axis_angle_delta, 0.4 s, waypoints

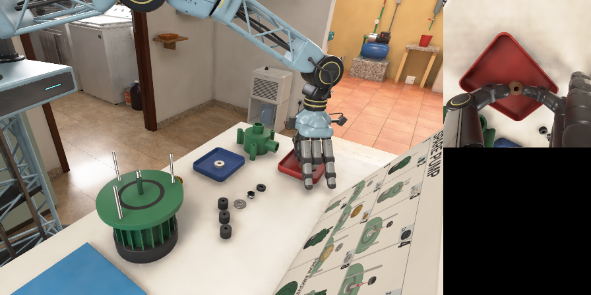R 903 320 13, 4 -8 -100, 45 -89 9, 20, tips 0 -24 157, 30 111 168, 0 19 160, -30 105 172. Base. Camera 896 -412 467, -29 81 -51, 94 35 3

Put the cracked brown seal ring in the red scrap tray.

position: 0.0 0.0 0.0; rotation: -0.05 0.03 1.00 0.5; gripper: 2.0; thumb: 0.0 -0.1 0.0; index: 0.0 0.0 -0.1; middle: 0.0 0.1 0.0; ring: 0.0 0.1 0.0
base: 0.0 0.0 0.0
